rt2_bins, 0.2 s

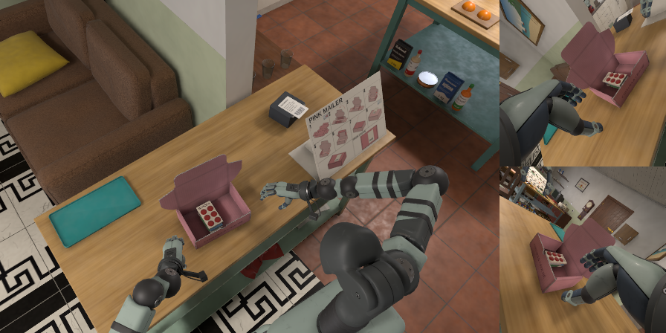R 479 -178 987, 22 40 -89, 70 58 43, 61, tips 12 2 104, 18 76 105, 3 76 105, -10 76 102. L 456 167 1024, 11 -20 -97, -93 32 -17, 55, tips 12 -6 105, 18 -73 106, 4 -73 105, -10 -73 102. Base. Camera 34 254 2120, 45 -33 -83, -53 -84 5

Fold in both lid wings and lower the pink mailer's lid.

0 144 127 131 152 139 97 60 128 128 128 128 128 128 128 128 128 128 128 128 149 128 128 98 128 160 60 128 128 128 128 128 128 128 128 128 128 128 128 128 128 128
